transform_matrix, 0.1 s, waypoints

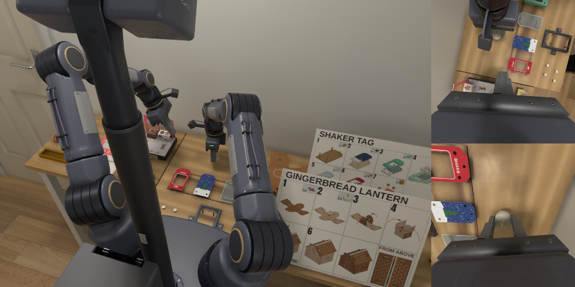R 566 63 55, 0 0 -100, 99 14 0, 35. L 512 210 191, 5 -38 -92, -99 -14 0, 0. Base. Camera -309 -215 974, 70 22 -68, 30 -95 0
right matrix: -0.136 0.991 0.002 0.566 0.991 0.136 -0.002 0.063 -0.003 0.002 -1.000 0.055; gripper: 0.035
left matrix: 0.130 -0.990 0.051 0.512 -0.913 -0.139 -0.383 0.210 0.387 0.003 -0.922 0.191; gripper: 0.000
base: 0.000 0.000 0.000

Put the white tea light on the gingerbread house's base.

right matrix: -0.136 0.991 0.002 0.571 0.991 0.136 0.000 -0.010 0.000 0.002 -1.000 0.059; gripper: 0.032
left matrix: 0.136 -0.989 0.054 0.520 -0.916 -0.146 -0.372 0.156 0.376 0.002 -0.927 0.183
